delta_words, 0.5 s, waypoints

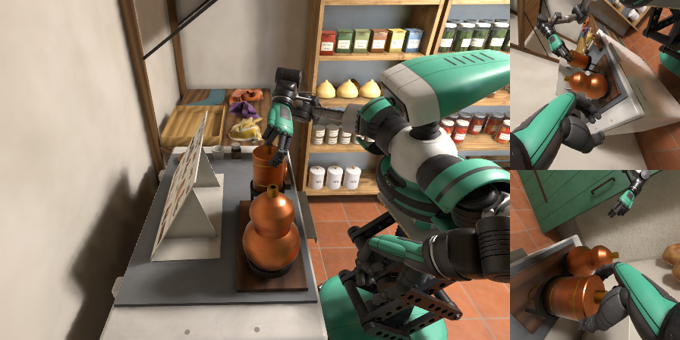R 41 462 780, -45 89 -11, 21 -1 -98, 81, tips 15 -2 125, 24 95 126, 6 95 125, -11 43 56, -22 41 51. L 199 472 346, -41 91 -12, 29 0 -96, 22, tips 15 -28 124, 24 -65 125, 7 -65 125, -10 -40 66, -21 -39 60. Base. Camera 1564, 0 55 83, 100 0 0

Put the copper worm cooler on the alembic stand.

R down 6 tipleft 1 close 14t501538497i498480500m500480499r501499500l501499500 L away 1 tipaway 0 close 1t500500500i500500500r500500500l500500500 B500500501
